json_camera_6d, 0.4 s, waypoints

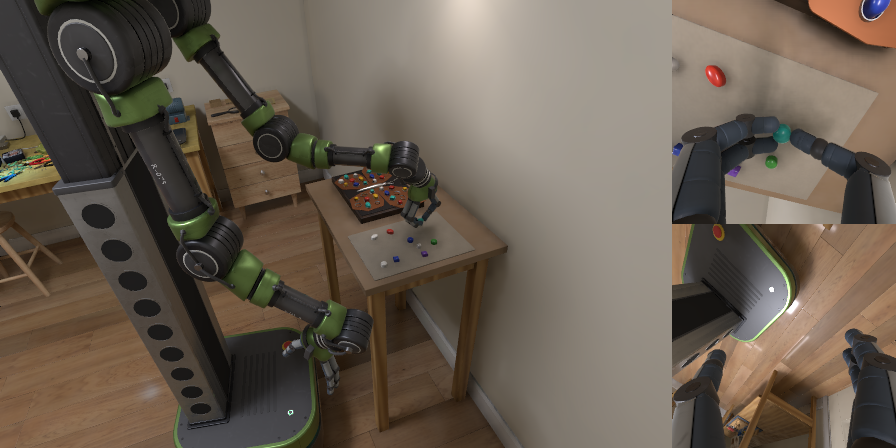R -67 368 1007, -21 77 60, 82 47 -31, 126, tips 0 -75 146, 12 74 147, -12 74 147. L 249 -5 1166, 7 82 57, 84 -36 40, 10, tips 0 14 129, 12 -13 131, -12 -13 131. Base. Camera 1505, -9 -81 -58
{"right": {"position": [-0.067, 0.368, 1.007], "rotation": [0.527, -0.432, 0.732, 0.823, 0.472, -0.314], "gripper": 0.126, "thumb": [0.000, -0.075, 0.146], "index": [0.012, 0.074, 0.147], "middle": [-0.012, 0.074, 0.147]}, "left": {"position": [0.249, -0.005, 1.166], "rotation": [-0.530, -0.452, 0.717, 0.845, -0.356, 0.400], "gripper": 0.010, "thumb": [0.000, 0.014, 0.129], "index": [0.012, -0.013, 0.131], "middle": [-0.012, -0.013, 0.131]}, "base": [0.000, 0.000, 0.000]}

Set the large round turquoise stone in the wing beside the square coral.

{"right": {"position": [-0.067, 0.368, 1.007], "rotation": [0.527, -0.431, 0.732, 0.823, 0.472, -0.315], "gripper": 0.126, "thumb": [0.000, -0.075, 0.146], "index": [0.012, 0.074, 0.147], "middle": [-0.012, 0.074, 0.147]}, "left": {"position": [0.214, -0.091, 1.257], "rotation": [-0.835, -0.253, 0.489, 0.549, -0.450, 0.704], "gripper": 0.007, "thumb": [0.000, 0.012, 0.128], "index": [0.012, -0.012, 0.130], "middle": [-0.012, -0.011, 0.130]}, "base": [0.000, 0.000, 0.000]}
